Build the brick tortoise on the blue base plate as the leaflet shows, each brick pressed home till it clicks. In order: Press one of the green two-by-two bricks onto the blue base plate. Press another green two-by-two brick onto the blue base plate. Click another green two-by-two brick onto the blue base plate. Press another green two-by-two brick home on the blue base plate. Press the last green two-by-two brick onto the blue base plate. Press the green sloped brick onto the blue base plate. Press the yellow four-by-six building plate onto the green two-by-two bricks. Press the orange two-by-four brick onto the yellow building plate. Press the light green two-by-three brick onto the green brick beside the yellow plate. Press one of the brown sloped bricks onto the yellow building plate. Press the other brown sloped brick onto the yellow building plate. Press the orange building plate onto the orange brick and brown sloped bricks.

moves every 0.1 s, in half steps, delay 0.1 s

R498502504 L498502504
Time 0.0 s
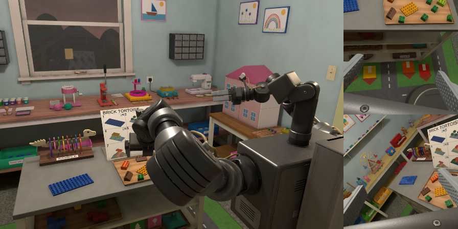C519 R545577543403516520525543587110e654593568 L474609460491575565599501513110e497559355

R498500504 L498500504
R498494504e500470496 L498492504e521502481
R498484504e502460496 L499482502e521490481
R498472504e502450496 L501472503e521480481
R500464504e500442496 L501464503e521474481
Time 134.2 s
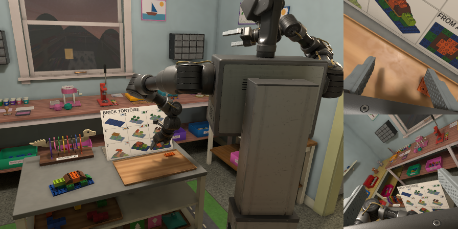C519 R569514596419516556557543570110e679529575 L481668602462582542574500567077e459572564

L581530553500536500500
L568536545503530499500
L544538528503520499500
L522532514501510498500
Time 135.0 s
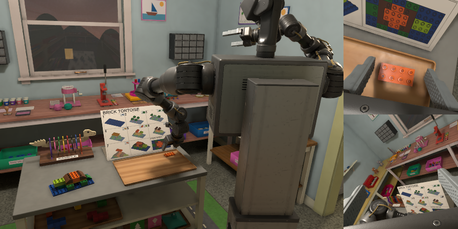C519 R569514596419516556557543570110e679529575 L498677613474582551589500546077e469577569

hold
hold
L499510497
L499520497
L501532498
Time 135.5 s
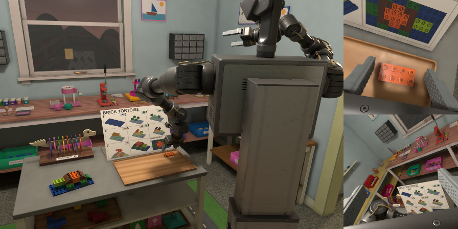C519 R569514596419516556557543570110e679529575 L498678612474582551589500546077e469577569

L500536500
L501534498
L500524500
L500514500
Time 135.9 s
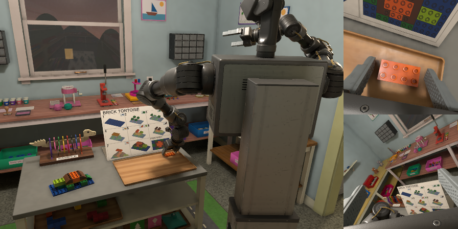C519 R569514596419516556557543570110e679529575 L498685612474582551589500546077e470581569

hold
hold
L500502500500500500460
L500502500500500500460
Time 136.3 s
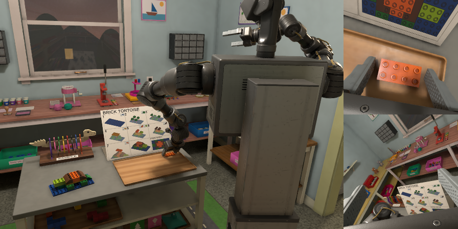C519 R569514596419516556557543570110e679529575 L498686612474582551589500546077e471582569

L500502500500500500460
L500502500500500500460
L500502500500500500490
L500502500500500500490
L500500500500500500490
L498490499
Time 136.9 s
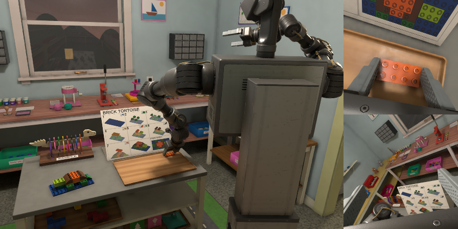C519 R569514596419516556557543570110e679529575 L498686612474582551589500546063e471582569

L495476498
L481458487
L465444476
L441442461500498500500e431448472
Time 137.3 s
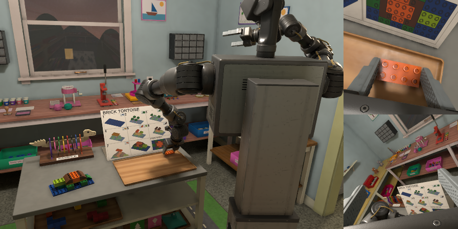C519 R570514596419516556557543570110e679529575 L496679611474582551589500546063e465577567

L423452451e422448459
L412464442500496500500e412456442
L409474438e402474415
L406480437500496500500e403478403
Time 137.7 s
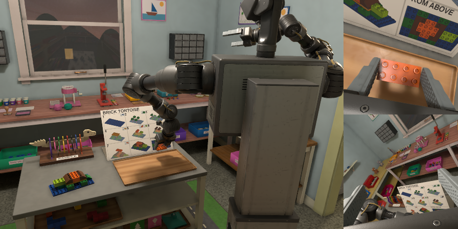C519 R569514596419516556557543570110e679529575 L480669601473582551588500548063e447569556

L406488435e408480392
L406490437500498500500e416480382
L406492437500498500500
L406494437500498500500
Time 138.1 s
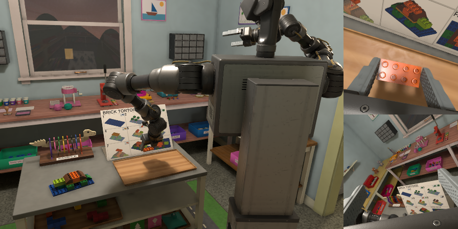C519 R569514596419516556557543570110e679529575 L461666588472582550587500549063e431565534

L404498436500498500500e449476383
L404500436500498500500e458478386
L406500437502498501500
L406502437502496501500
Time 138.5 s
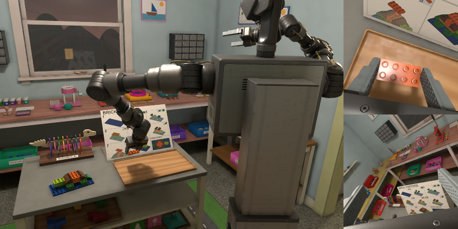C519 R569514596419516556557543570110e679529575 L442666575471582549586500551063e422561512

L406502435
L406504435500498500500
L406504437500498500500
L404506436500496500500
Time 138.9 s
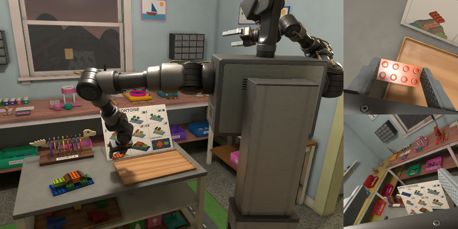C519 R569514596419516556557543570110e679529575 L423666562470582549585500552063e419555498

L406504437
L408506436
L406508435499498502500
L406510437499496502500
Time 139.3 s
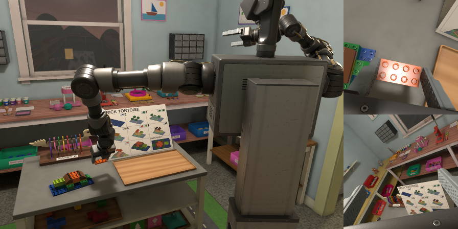C519 R569514596419516556557543570110e679529575 L406666551469582549584500554063e419552491

L407512437500496500500
L416516441500496500500
L428518451
L449520467
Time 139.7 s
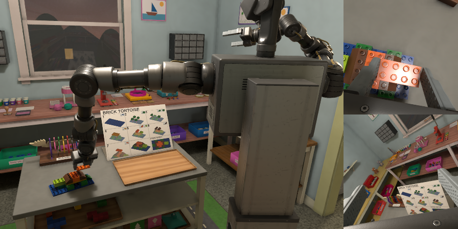C519 R569514596419516556557543570110e679529575 L388668539468582548583500556063e419552490

L469520480
L489516491
hold
hold
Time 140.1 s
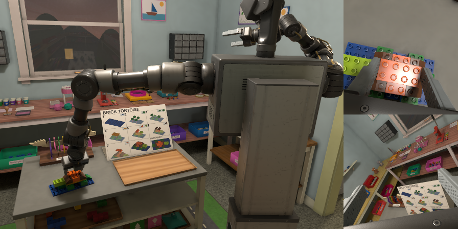C519 R569514596419516556557543570110e679529575 L380671534468582548583500556063e419555493

hold
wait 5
L500504500
L502506501500498500500
L502508501
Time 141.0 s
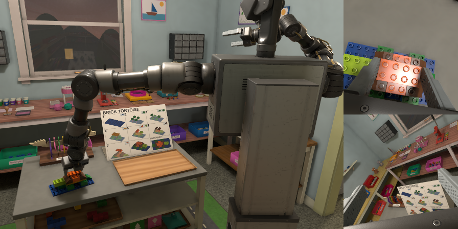C519 R569514596419516556557543570110e679529575 L380672534468582548583500556063e419555493

L500508500
L501510498
L501510498
L500512500
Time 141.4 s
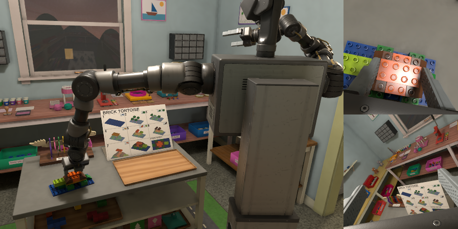C519 R569514596419516556557543570110e679529575 L380673534467582547582500557063e419556494

L500516500499500497500
L500524500497500497500
L500532500495500496500
L502532501493500495500e503514503
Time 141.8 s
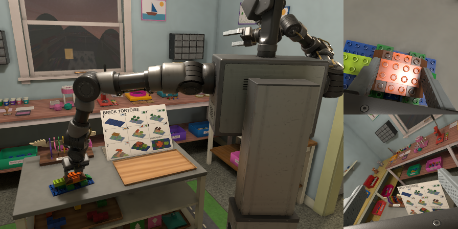C519 R570514596419516556557543570110e679529575 L380674534468582547582500557063e419558496

L502536501
L503538499
hold
hold
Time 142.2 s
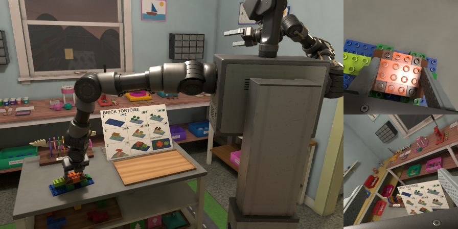C519 R571514595419516556557543570110e679529575 L380674534467582547582500557063e419559495

hold
hold
L500520500497500497500
L500508500498500499511
L500504500500500500500
